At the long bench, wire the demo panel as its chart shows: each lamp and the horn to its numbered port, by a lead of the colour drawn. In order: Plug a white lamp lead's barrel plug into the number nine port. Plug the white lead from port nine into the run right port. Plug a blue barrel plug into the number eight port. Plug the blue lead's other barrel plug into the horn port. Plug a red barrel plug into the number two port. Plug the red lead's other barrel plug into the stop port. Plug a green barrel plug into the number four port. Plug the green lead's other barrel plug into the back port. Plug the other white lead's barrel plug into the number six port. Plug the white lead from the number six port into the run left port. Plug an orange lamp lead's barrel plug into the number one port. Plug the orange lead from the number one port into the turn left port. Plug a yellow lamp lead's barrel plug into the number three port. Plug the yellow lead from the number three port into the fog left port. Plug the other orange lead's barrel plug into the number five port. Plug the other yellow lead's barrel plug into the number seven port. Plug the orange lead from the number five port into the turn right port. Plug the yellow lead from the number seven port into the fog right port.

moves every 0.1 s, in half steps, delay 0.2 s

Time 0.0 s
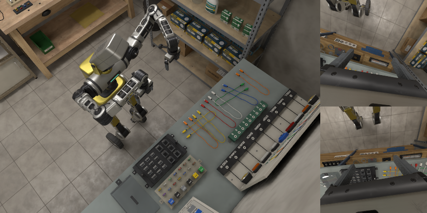C563 R459832434500600500562500579110e409790383 L502847504500600500562500578110e474795571

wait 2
R500500497499504498500
R501502492499510498500
R505504486498518497500
R505504481496526495500
R505504476496532491500
R505506471496538491500
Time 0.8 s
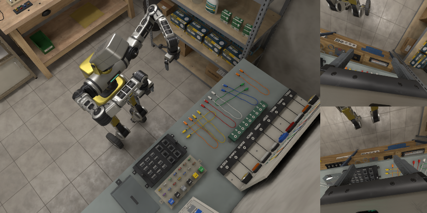C563 R459833432502600498571500570110e408790382 L502847504500600500562500578110e474795571

R506506468494544489500
R508506464495548486500
R506506458496554485500
R505508454498558484500
R504508452498562481500
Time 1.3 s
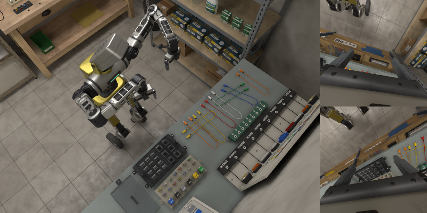C563 R461835422511599491594493534110e402788379 L502847504500600500562500578110e474795571

R504506449499566478500
R501506446502568476500
R499506446503570475500
R499506446505570474500
R497506447507570472500
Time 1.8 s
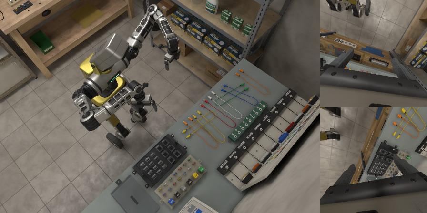C563 R461837408522596481593473474110e393787374 L502847504500600500562500578110e474795571

R493508448510570470500
R491506449511570469500e459500483
R491506452513568467500e457496487
R489506453514566469500e460498488
R487506457516562468500e462504486
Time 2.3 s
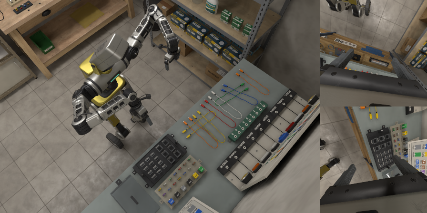C563 R460839394533590471548458423110e382787369 L502847504500600500562500578110e474795571

R487506460517560469500e461504489
R486506465518556468500e463504491
R487506470518552471500e464506490
R487506473518548471500e468506492
R486508475518544474500e470506493
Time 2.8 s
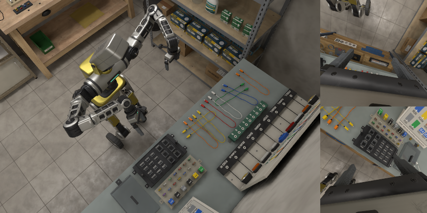C563 R456840384541584465488467406110e372788366 L502847504500600500562500578110e474795571

R487506480519540475500e471506495
R489506483516536478500e475506494
R492504486515530481500e479506496
R491504489513526485500e482504496
R493504490512520486500e483504498
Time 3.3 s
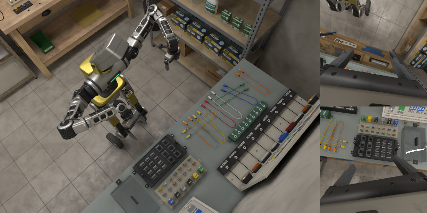C563 R453842379546580462450488414110e365790364 L502847504500600500562500578110e474795571

R495504494509516488500
R495502496507512492500
R498502497504506495500
R499500498
hold
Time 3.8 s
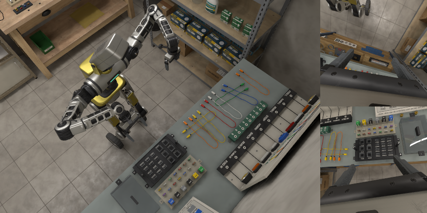C563 R451843377549579462438500421110e362791364 L502847504500600500562500578110e474795571

hold
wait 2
L504502499499500498500
L512504496496502495500
L521506491491502492500
L531510488489504489500e500514507
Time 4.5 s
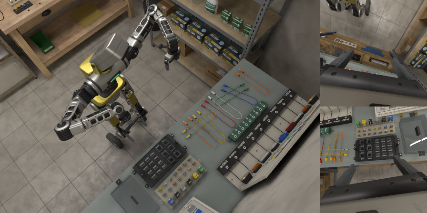C563 R451843377549579462438500421110e361791364 L503847504501600499562500578110e475796571

L542512486485506484500e499516508
L551512481483506478500e500522510
L559510478481508475500e502526509
L566508475480510470500e503530510
L577504472478514464500e503534510
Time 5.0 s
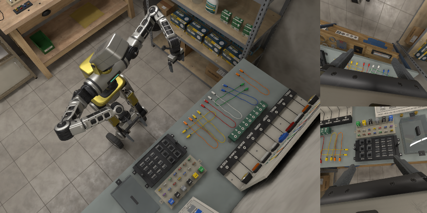C563 R451843377549579462438500421110e361791364 L514850500515598486566501575110e475801573

L581498468477516460500
L586490464478518454500
L588478460480522447500e509544506
L588466458481524442500e511544501
L584454456483526438500e513544497
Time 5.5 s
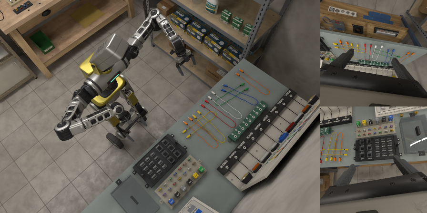C563 R451843377549579462438500421110e361791364 L535850492544582463575490565110e477812575

L575446450486530433500e515544496
L563436444490532427500e518540491
L547430439493536422500e519536485
L528428431498538418500e521538481
Re500496500 L502428420501542416500e526534475
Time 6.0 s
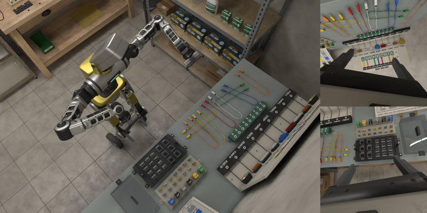C563 R451843377549579462438500421110e361791364 L555836478568540438573451548110e481823573

L478432411506544412500e531528471
L450438402510550407500e533528464
L426458400512552407500e534520462
L407478405515554408500e534512456
L388502407520558407500e535508453
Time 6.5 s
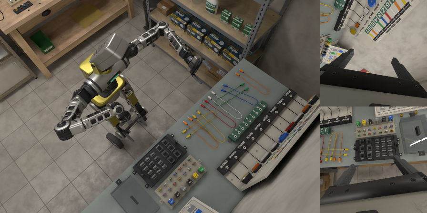C563 R451843377549579462438500421110e361791364 L549819455548493412527406522110e489831565

L376530414525562411500e535500450
L375552429526564415500e534490449
L383576449530566421500e531486449
L399596469537566429500e530478447
L421608492544562439500e527470447
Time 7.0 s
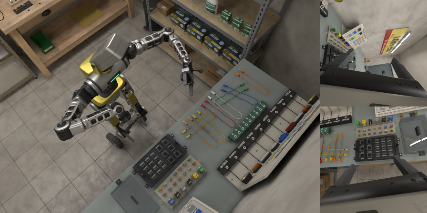C563 R451843377549579462438500421110e361791364 L518825433485497401453412509110e498830552

Re500500500 L448610514551556448500e523464447
L476608534558550453500e518458448
L503598550562542460500e516458448
L526582563565532463500e511454451
L542564574566522465500e507454457
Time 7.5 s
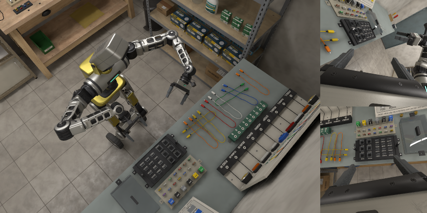C563 R451843377549579462438500421110e361791364 L503854436450555433420441511110e503821538

L554542580566514467500e502452460
L562522584564508469500
L565504581560504469500
L562490578554500471500
L557478572548496474500e493460475
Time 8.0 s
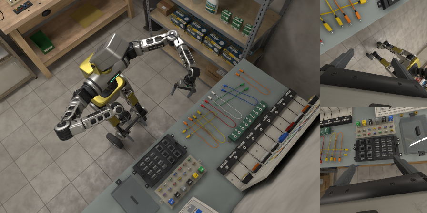C563 R451843377549579462438500421110e361791364 L517866456467593486406466497110e504809528

L550470565543494477500
L540466555537492479500
L532470546529492483500
L526472533523494487500
L517480525517496492500
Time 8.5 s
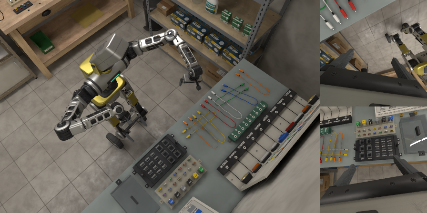C563 R451843377549579462438500421110e361791364 L531859474488596524402492484110e502801523

L508488514511498494500
L504496505
hold
hold
hold
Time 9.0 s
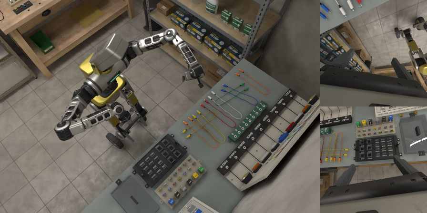C563 R451843377549579462438500421110e361791364 L534855479493594534402500481110e502799522

B501500498
B502500490
L500500500 B505500477
R499502498500502500500 L499500498 B508500464
B511499453
L500500497 B513499443
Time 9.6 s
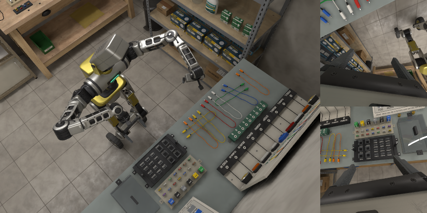C563 R447842374547579460435500424110e356791364 L535855471495594534401500485110e505799514

R499500498 L500500497 B515499435
B517499429
R499500498 L499500498 B517499425
B517499424
B517499424
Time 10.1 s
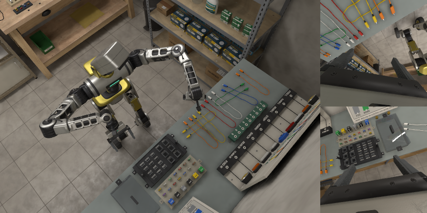C563 R426843357536579450418500442110e334791370 L534855431503594534400500509110e515799477

B517499427
R500500500 B516499432
B514499439
B512499448
L501500502 B509500459
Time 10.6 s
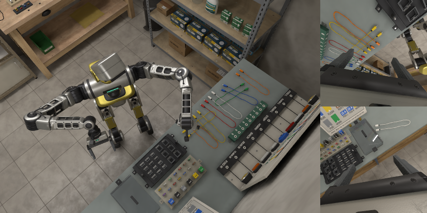C563 R400843345522579442407500464110e316791379 L523855390511594533406500533110e516799444

B507500470
R503498500 L502500503 B504500482
R503500500 L502500503 B504500494
R503500500 B513500500
B529500501
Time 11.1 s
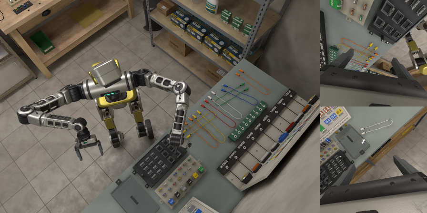C563 R384843342514579440403500478110e305791387 L512855369516594531411500546110e514799423

B542500501
B546500501
B541500500
B527500500
B510500499
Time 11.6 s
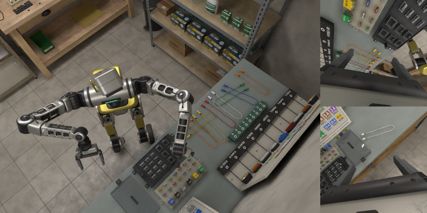C563 R388843326514579440403500477110e310791372 L516855354516594531411500546110e517799409

B501500492
B502500481
B506500469
R499502496 L498502494 B510500458
R497500500 B512499449
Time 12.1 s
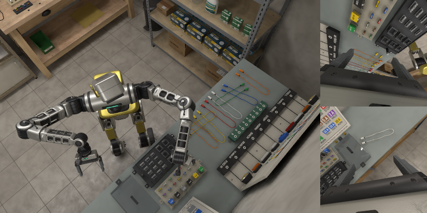C563 R385842320512579439402500481110e308791368 L514855343517594530413500549110e517799395

B514499440
L499500498 B516499433
B517499427
B517499424
R498500501 L497500500 B518499422
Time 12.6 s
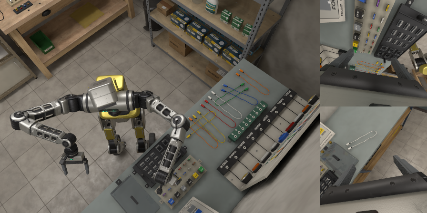C563 R360843319498579438400500503110e294791385 L491855314523594526425500567110e504799362

B518499422
B517499424
B516499428
B515499434
B514499441
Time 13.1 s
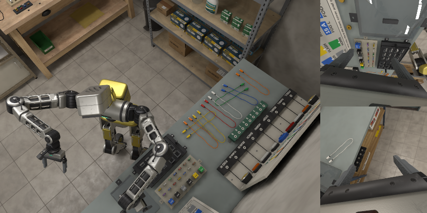C563 R328843328481579441405500531110e284791410 L451855285529594518448500585110e478799328

L503500500 B512499449
B509499459
B506500470
R502500499 B504500482
R503500498 L503500500
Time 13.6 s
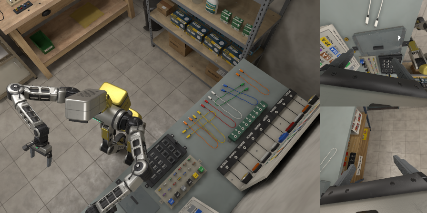C563 R308843339470579446413500549110e281791426 L421855273533594512465500594110e458799311

L503500500
L503500500
hold
hold
L500518500502500493460
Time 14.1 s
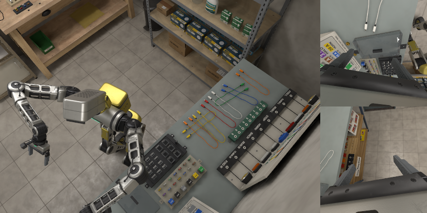C563 R306843340469579447414500551110e281791426 L419855272533594511467500594110e457799310

L501540502505500486460
L500570500509502476460
L500592500512502466460
L500602503512502460460
L500598503512502463500
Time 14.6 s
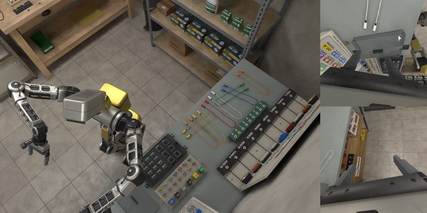C563 R306843340469579447414500551110e281791426 L419863272542590515467500595068e451803308

L500576500511502471500
L500550500505500481500
L498524501501500492500
L500508500
hold
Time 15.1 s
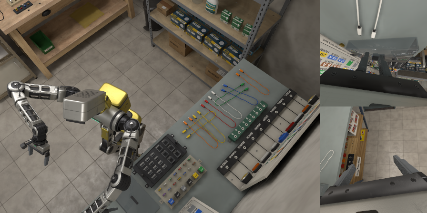C563 R306843340469579447414500551110e281791426 L418886272567571522468500595028e431820305

L500500500500500500500
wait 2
L501514494500500500497
L501532489498500501497
L502548486
L503554485500500503500
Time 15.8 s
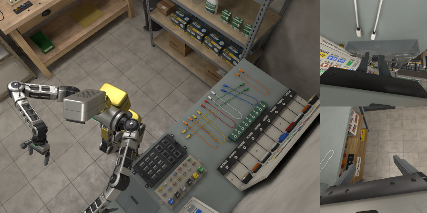C563 R306843340469579447414500551110e281791426 L419889271567571522468500595025e429823305

L503548490
L499536496
L499526498
L500518500
L500510500
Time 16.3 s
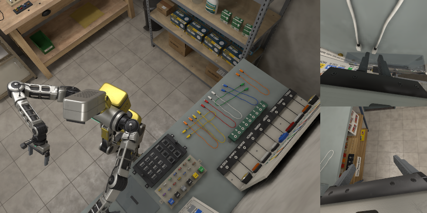C563 R306843340469579447414500551110e281791426 L419900269566572522468500595025e426830306

hold
hold
L500498500500500500475
hold
hold
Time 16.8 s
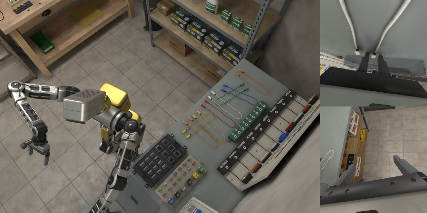C563 R306843340469579447414500551110e281791426 L419902269566572522468500595025e425832306

hold
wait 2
L500482500
L500458500498500504500
L500426497495500516500
L503400498490500530500e585400493
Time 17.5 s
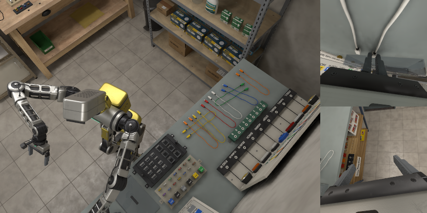C563 R306843339469579447414500551110e281791426 L419899269566572522468500595012e428828305

L502384499486500544500
L502376499481498555500
L500372497481496560500
L500370497481496560500
L503368498480488553500
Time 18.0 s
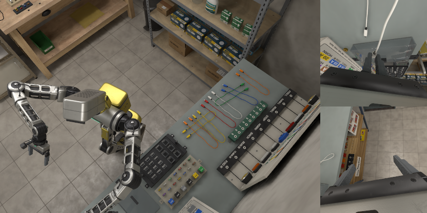C563 R306843340469579447414500551110e281791426 L419874268540591513469501595012e451807306

L508366497482480546500e574472541
L512368496484474538500
L513368497483470533500
L515366496482468532500
L516366495480468530500
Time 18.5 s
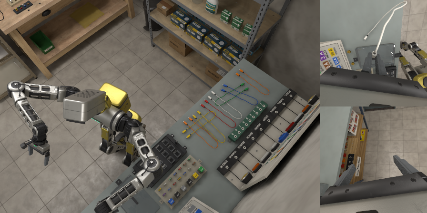C563 R306843340469579447414500551110e281791426 L421835267491599494453500588012e478798319

L515368496478468527500
L511372501478470524500e509466526
L502384516482474519500e502462526
L492400532485476514500e497464522
L478418547490480507500e492464519
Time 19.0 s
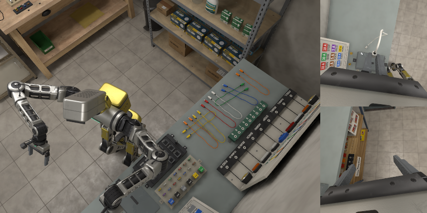C563 R306843340469579447414500551110e281791426 L425799267470591470430500571012e482790326

L471430557494484505500e486462518
L469436564497486502500e483460521
L467436566497486502500
L467438563497486502500
L473444556497488502500
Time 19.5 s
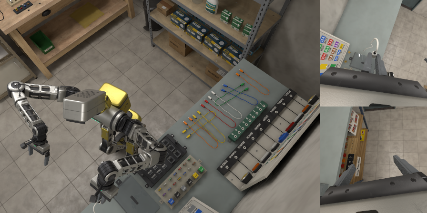C563 R306843340469579447414500551110e281791426 L419778282471586459419500558012e479780331

L480456543497492502500
L486472528498494501500
L493486513
hold
L500500500
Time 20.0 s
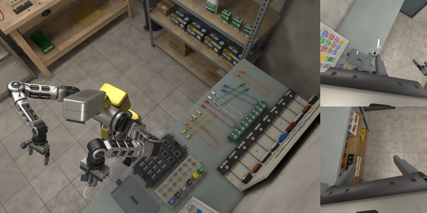C563 R306843340469579447414500551110e281791426 L413767294473585454414500551012e474772336

hold
hold
hold
hold
hold
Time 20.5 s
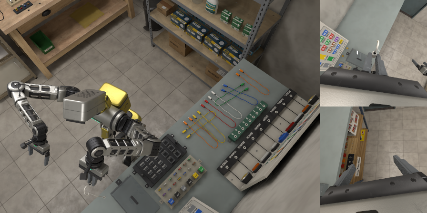C563 R306843340469579447414500551110e281791426 L413766294473585454414500551012e474772336

hold
hold
hold
hold
B496500493
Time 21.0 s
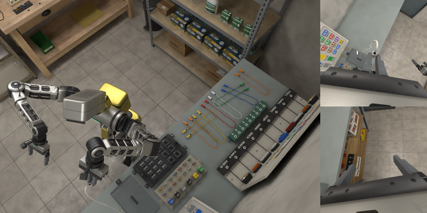C563 R306843340469579447414500551110e281791426 L413766294473585454414500551012e474773336

B487500478
B477501460
R499498506 B470502446
R499498506 L498498504 B465502437
B464502436
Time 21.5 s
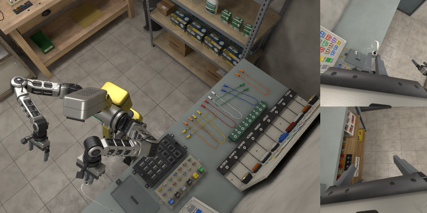C563 R304843353464579450418500558110e287791446 L406767299470585457418500558012e469773335

B467502440
B473501450
B481501465
R499502496 L500502497 B491500484
R501502494 L502502496 B495500497
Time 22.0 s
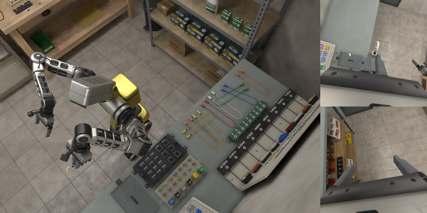C563 R303843390454578458432500574110e305791482 L391766315461585464432500574012e461772336

B491500502
B480500501
B470500500
B461500500
B453500500
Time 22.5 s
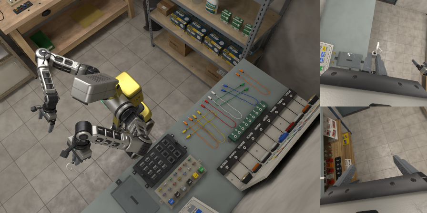C563 R306843394454579459434500575110e308791485 L393767318461585465433500575012e464773339

B446500500
B441500500
R501498502 B437500500
B433500500
B431500500
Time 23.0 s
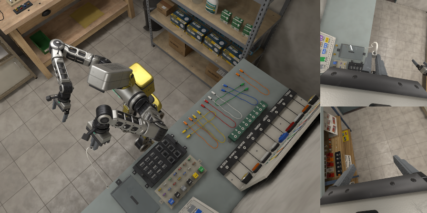C563 R328843414454579459434500575110e333791507 L415767338461585465433500575012e489773361

B431500500
B431500500
B433500500
B436500500
B440500500
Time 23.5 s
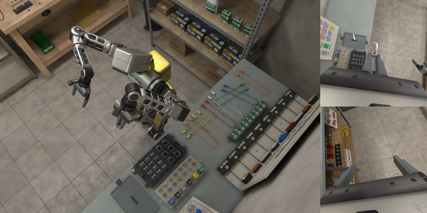C563 R356843439454579459434500575110e361791532 L443767363461585465433500575012e516773386

L499500498 B445500500
B452500500
B460500500
B468500500
B476500500
